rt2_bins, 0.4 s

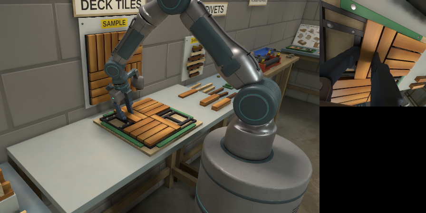R 581 30 46, 0 -31 -95, 0 -95 31, 34. Base. Camera -194 740 582, 58 -69 -43, -75 -66 5

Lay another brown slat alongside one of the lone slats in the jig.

0 128 128 127 128 128 128 116 128 128 128
